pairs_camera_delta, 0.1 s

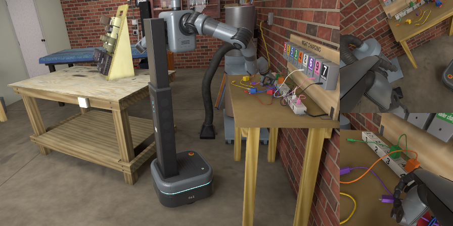R 670 -187 1708, -4 79 61, 95 -15 26, 0, tips 17 37 107, 24 53 108, 6 45 63, -14 43 56. L 28 -575 2180, -11 95 30, -99 -11 -1, 71, tips 17 13 122, 29 -104 124, 6 -44 75, -13 -40 67. Base. Camera 1438, -8 -92 -39

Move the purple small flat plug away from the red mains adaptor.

R: position x=+1 y=-14 z=-7 rotation rx=+0.0 ry=-0.1 rz=+0.0 thumb thumb_x=+1 thumb_y=+3 thumb_z=-2 index index_x=+0 index_y=-4 index_z=-2 middle middle_x=+0 middle_y=+0 middle_z=+0 ring ring_x=+0 ring_y=+0 ring_z=+0 | L: position x=+0 y=+0 z=+0 thumb thumb_x=+0 thumb_y=+0 thumb_z=+0 index index_x=+0 index_y=-2 index_z=+0 middle middle_x=+0 middle_y=+0 middle_z=+0 ring ring_x=+0 ring_y=+0 ring_z=+0 | base forward=+0 left=+0 turn_left=+0.0
